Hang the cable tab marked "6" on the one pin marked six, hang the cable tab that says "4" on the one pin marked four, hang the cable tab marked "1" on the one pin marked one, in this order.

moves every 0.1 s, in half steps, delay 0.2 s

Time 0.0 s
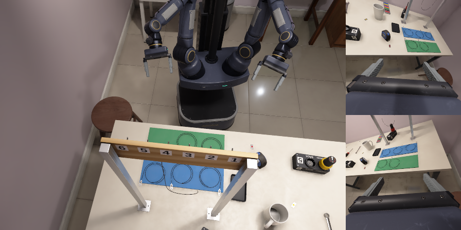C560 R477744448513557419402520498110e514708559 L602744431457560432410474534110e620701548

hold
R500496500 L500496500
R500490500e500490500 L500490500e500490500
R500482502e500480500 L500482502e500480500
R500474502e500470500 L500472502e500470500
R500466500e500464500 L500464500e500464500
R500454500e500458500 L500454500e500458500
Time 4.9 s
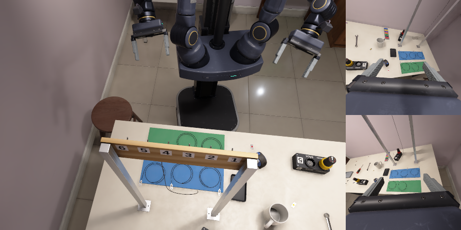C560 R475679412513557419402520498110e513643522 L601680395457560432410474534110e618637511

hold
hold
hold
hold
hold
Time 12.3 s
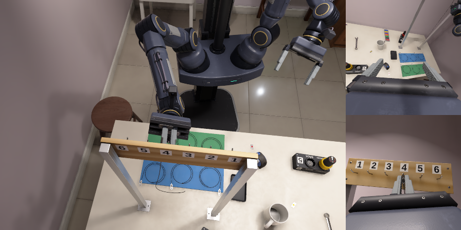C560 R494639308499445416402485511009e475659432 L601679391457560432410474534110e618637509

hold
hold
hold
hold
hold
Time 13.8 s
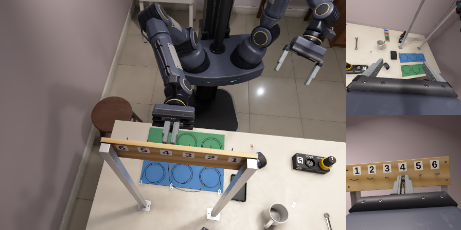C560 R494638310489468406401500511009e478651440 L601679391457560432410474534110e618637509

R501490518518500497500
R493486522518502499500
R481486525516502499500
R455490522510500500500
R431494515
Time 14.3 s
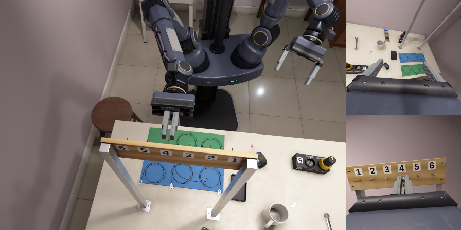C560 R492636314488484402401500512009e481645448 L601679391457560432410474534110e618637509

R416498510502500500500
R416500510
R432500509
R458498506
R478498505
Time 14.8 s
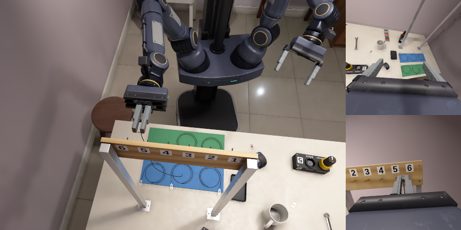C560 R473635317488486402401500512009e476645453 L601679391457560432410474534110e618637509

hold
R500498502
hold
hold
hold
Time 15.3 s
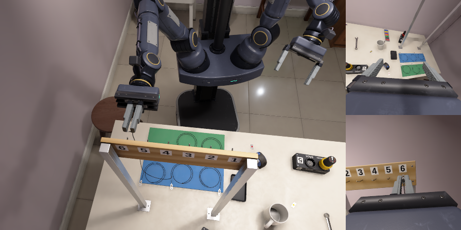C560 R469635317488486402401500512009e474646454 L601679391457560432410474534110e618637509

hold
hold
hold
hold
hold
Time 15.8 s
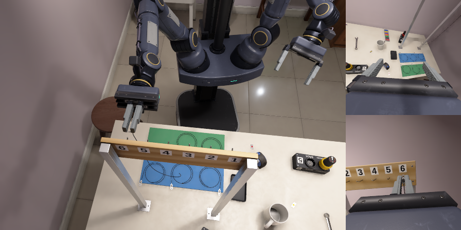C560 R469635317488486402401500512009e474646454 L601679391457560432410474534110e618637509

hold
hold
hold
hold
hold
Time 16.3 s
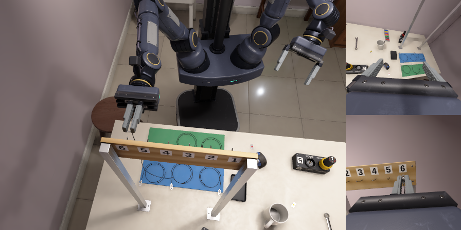C560 R469635317488486402401500512009e474646454 L601679391457560432410474534110e618637509

hold
hold
hold
hold
hold
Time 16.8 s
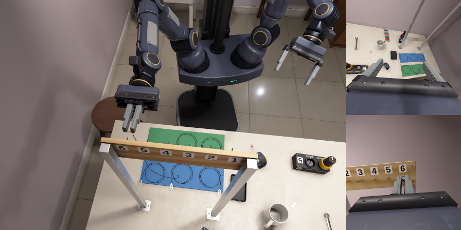C560 R469635317488486402401500512009e474646454 L601679391457560432410474534110e618637509

hold
hold
hold
hold
R502500500
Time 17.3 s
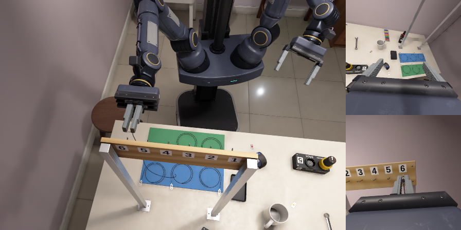C560 R469635317488486402401500512009e474646454 L601679391457560432410474534110e618637509

R502502496500498500500
R502504494
R500506492
R500506492
R500504492496500500500
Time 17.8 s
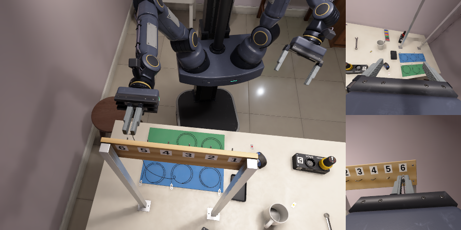C560 R470636316489486402401500511009e473647452 L601679391457560432410474534110e618637509

R502502494492500500500
R500502496488500501500
R500502496486500501500
R500502496484500501500
R502502496484500503500
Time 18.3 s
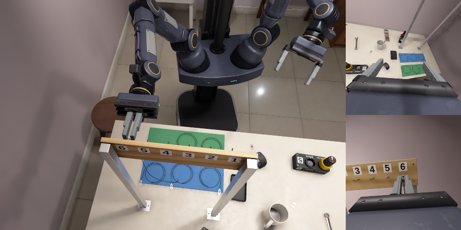C560 R469638313489478403401501511009e468652448 L601679391457560432410474534110e618637509

R500500496484500503500
R500498496482500501500
R500498496480500501500
R500500496484500503500
R502498498488498503500
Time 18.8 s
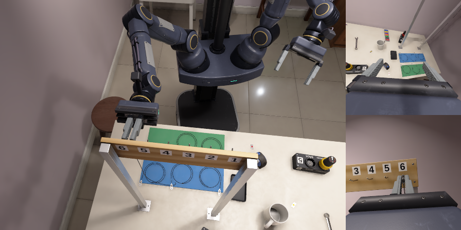C560 R469639311489463408401501511009e461659443 L601679391457560432410474534110e618637509

R502496502
R500498504498500500500
hold
hold
hold
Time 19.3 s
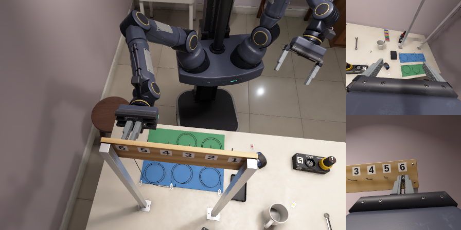C560 R469639311490458410401500511009e459662441 L601679391457560432410474534110e618637509

hold
R502498502500500500515
hold
hold
hold
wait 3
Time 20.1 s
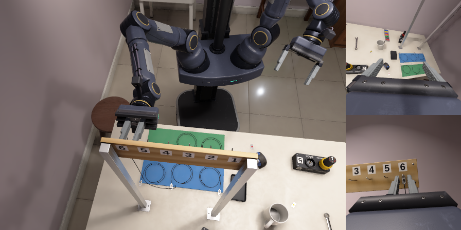C560 R469639311490459410401500511024e460662441 L601679391457560432410474534110e618637509

hold
hold
hold
hold
R502498508
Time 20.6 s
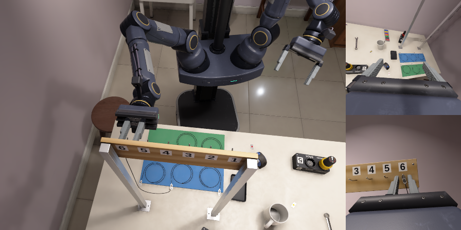C560 R469639311490459410401500511024e460662441 L601679391457560432410474534110e618637509

R503500516
R503502528
R506504536
R510512544502500500500
R518524547504500500500
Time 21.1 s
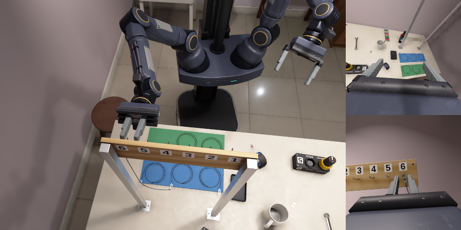C560 R470640316490459410401500511024e459659445 L601679391457560432410474534110e618637509

R526542545508500500500
R534556540512500499500
R544572536514498499500
R548580530516498499500
R551586527518500499500
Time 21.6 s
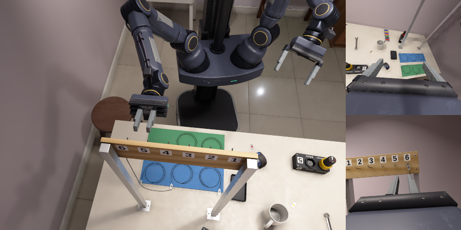C560 R476651326490465407401500510024e460654453 L601679391457560432410474534110e618637509

R555590527520498499500
R555590527520498499500
R554592529520498499503
R553590527518498499500
R554592529518498499500
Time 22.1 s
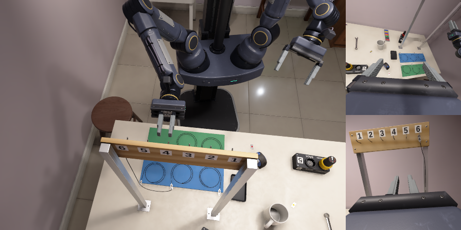C560 R492678333492484402400500509024e463653453 L601679391457560432410474534110e618637509

R556590529520498499500
R556590529520498499500
R554592529520500499500
R552590529520500499500
R556592529520498499500
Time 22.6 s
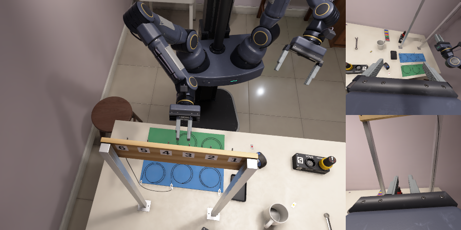C560 R506703341493501400400499507027e463657443 L601679391457560432410474534110e618637509

R556592529518498499500
R554592529518498499500
R554590529520498499500
R554590531520498499500
R554590531518498499500
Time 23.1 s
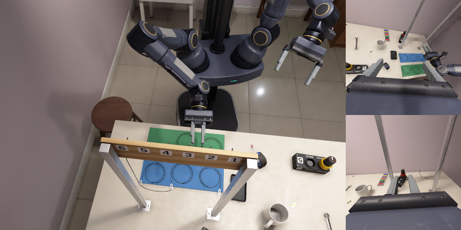C560 R519725347494517402400499506027e466665430 L601679391457560432410474534110e618637509

R554590529518498499500
R552590529520498499500
R552588531520500499500
R554590531518500499500
R554590531518498499500
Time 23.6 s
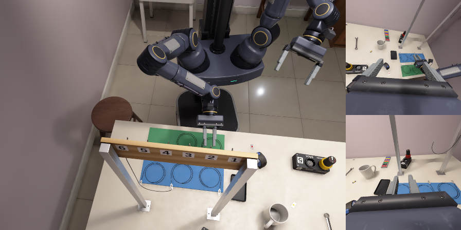C560 R535753356496536407400499504027e477682411 L601679391457560432410474534110e618637509

R552586531520498499500
R550586532520498499500
R550584530518498499500
R541570524514498499500
R533556520512498499500
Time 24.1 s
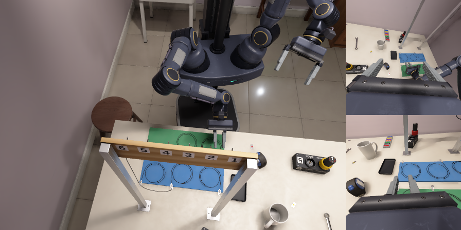C560 R550777363497552415400500503027e490700401 L601679391457560432410474534110e618637509

R523536515508498500500
R515524511506500500500
hold
hold
hold
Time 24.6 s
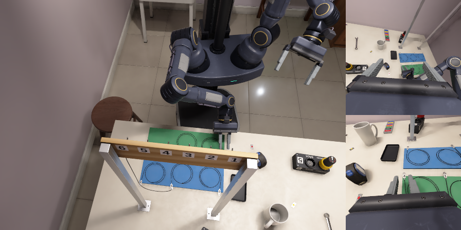C560 R556787367498558419400500502027e496707399 L601679391457560432410474534110e618637509

R500500502
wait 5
R498498500
hold
hold
hold
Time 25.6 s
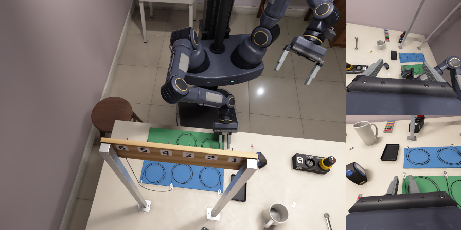C560 R556787367498558419400500502027e496707399 L601679391457560432410474534110e618637509

R498504494500498500492
R497508484
R497516470500498498500
R498522460500498498500
R496526462500498500500
R497524472500496500500
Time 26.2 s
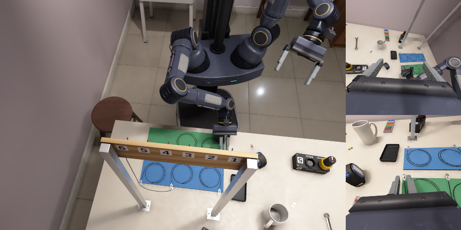C560 R555790361500558419400500501019e494709399 L601679391457560432410474534110e618637509

R499520484
R500516492
R500512498
R500506500
hold
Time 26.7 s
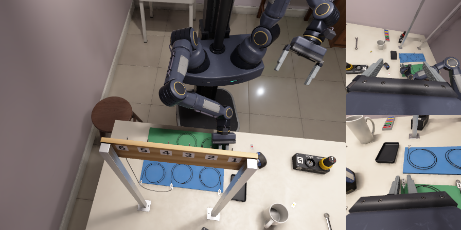C560 R555796355501558419400500499019e494712399 L601679391457560432410474534110e618637509

hold
R498498502500500500481
hold
hold
R500500502
hold
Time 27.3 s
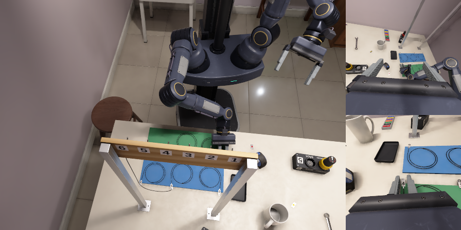C560 R555797355501558419400500499012e494713399 L601679391457560432410474534110e618637509

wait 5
R500496502
R500492502
R498480500498500502500
R498468500494498504500
R498452498492498506500
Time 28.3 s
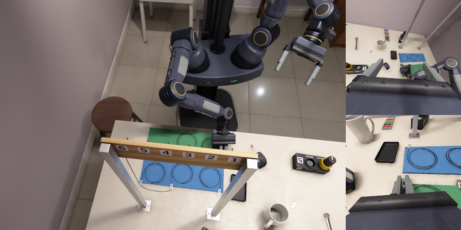C560 R554795356501558419400500499009e494711399 L601679391457560432410474534110e618637509

R496434496490496508500e508450508
R494416496487496513500e504438510
R492406496483494517500e505434514
R494396494479492519500
R492390494479494521500
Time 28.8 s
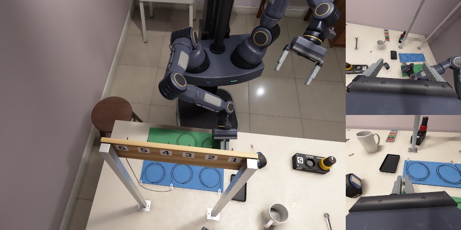C560 R553776354499549413401489495009e495697401 L601679391457560432410474534110e618636509

R492388494479494519500
R492386494479494519500
R492388494479496517500
R494386494477498513500
R494390494478498509500
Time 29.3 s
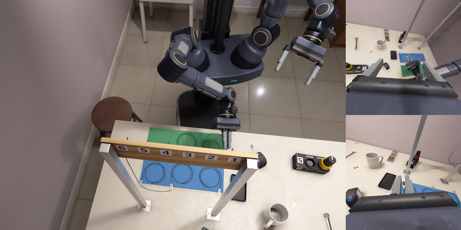C560 R551749353497533405404472493009e494681407 L601679391457560432410474534110e618637509

R492386494478500507500
R492386496478502503500
R492388496478502501500
R492388496478502501500
R492386496476502501500
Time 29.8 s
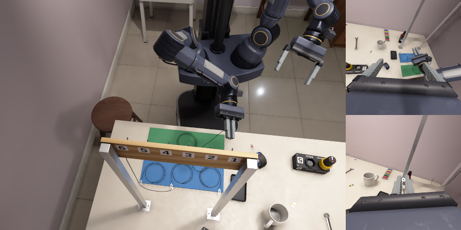C560 R549716351495511401407464500009e491663421 L601679391457560432410474534110e618637509

R492384496476502499500
R492388498478502499500
R492386498478502497500
R492390498478500493500
R492386498478498491500
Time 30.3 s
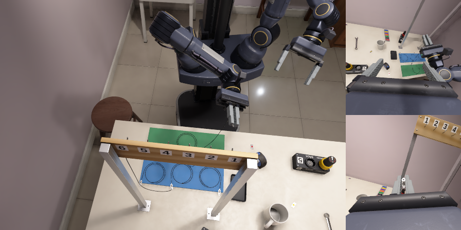C560 R547686350493490401407466510009e487653432 L601679391457560432410474534110e618637509

R490390497477498489500
R482398493479498485500
R473406487479498485500
R461418482481498487500
R447430475483498487500
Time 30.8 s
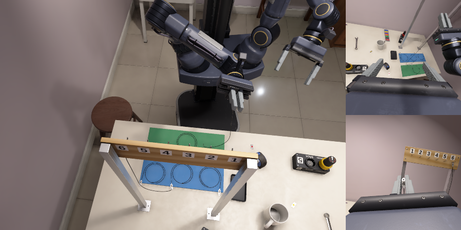C560 R543657347493471404403479514009e484648441 L601679391457560432410474534110e618637509

R434444465485496489500
R424456458488496491500
R416464454490498493500
R414468452492498492500
R414468452492498494500
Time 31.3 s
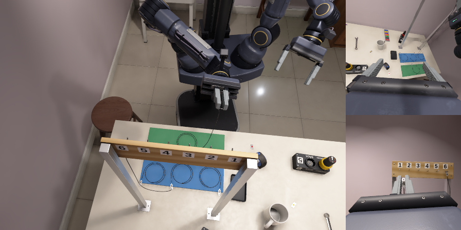C560 R527644338492461408401489514009e479648445 L601679391457560432410474534110e618637509

R412468452490498495500
R420474452492498492500
R430478453494498494500
R440480455494498496500
R454486460494498496500
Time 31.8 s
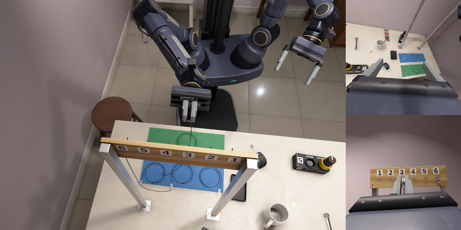C560 R502635323491454412401497512009e471652444 L601679391457560432410474534110e618637509

R468490470
R481496477
R491498484
R498498492
R500498498
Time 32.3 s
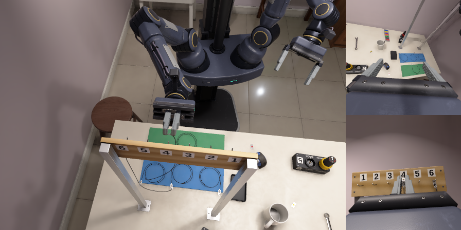C560 R494634314491452413401499511009e470657438 L601679391457560432410474534110e618637509

hold
hold
hold
hold
hold
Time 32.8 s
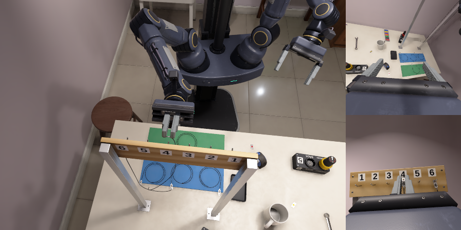C560 R494634314491452413401499511009e470657437 L601679391457560432410474534110e618637509

R502498504
hold
R502498504
hold
hold
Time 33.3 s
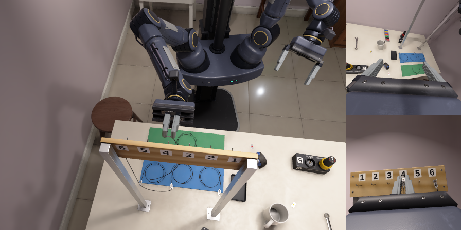C560 R494634314491452413401499511009e470657437 L601679391457560432410474534110e618637509

hold
hold
hold
hold
hold
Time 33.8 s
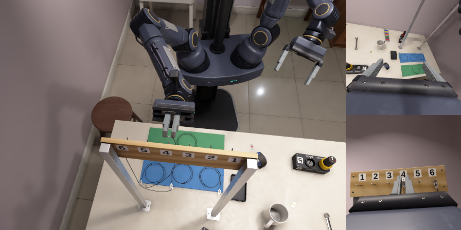C560 R494634314491452413401499511009e470657437 L601679391457560432410474534110e618637509

hold
hold
hold
hold
hold
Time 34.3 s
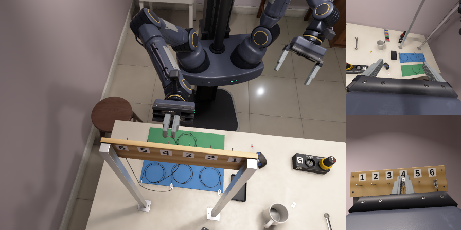C560 R494634314491452413401499511009e470657437 L601679391457560432410474534110e618637509

hold
hold
hold
hold
hold
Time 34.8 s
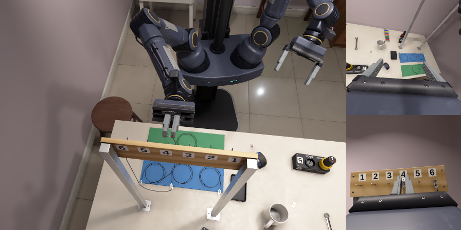C560 R494634314491452413401499511009e470657437 L601679391457560432410474534110e618637509

hold
hold
hold
hold
hold
